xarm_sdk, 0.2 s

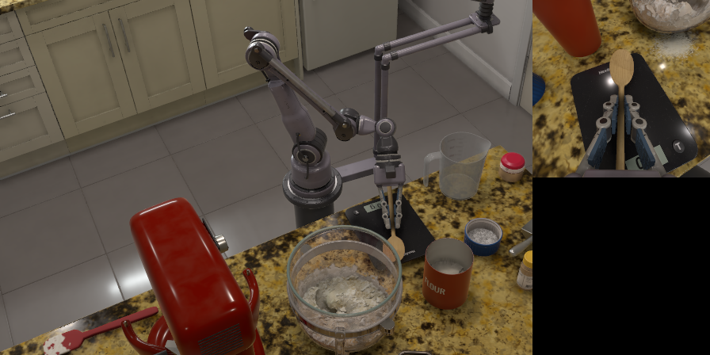R 259 126 955, 65 -19 -74, -35 -94 -6, 9. Camera 1372 -409 2345, -70 14 -70, 29 95 -9
arm.set_servo_cartesian([259.0, 126.3, 955.5, -175.3, -42.3, -23.4])
arm.set_gripper_position(76)

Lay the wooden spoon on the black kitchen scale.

arm.set_servo_cartesian([258.8, 127.2, 951.1, -175.4, -42.0, -23.5])
arm.set_gripper_position(0)
